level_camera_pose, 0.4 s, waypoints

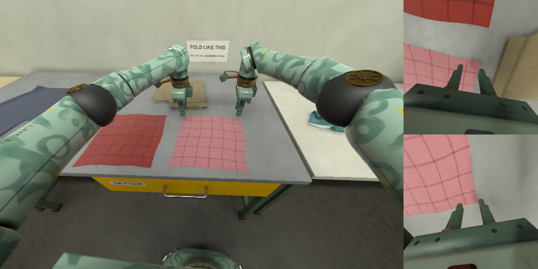R 160 372 469, -1 100 -1, 10 1 99, 36. L -81 383 482, 1 100 -2, 9 2 100, 36. Base. Head 6 49. Camera 1276, 0 75 66, 100 0 0
R540593367499600499510501599036 L480596370501600498509502600036 B500500500 E500500

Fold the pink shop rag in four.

R540594367499600500510500600036 L480597371
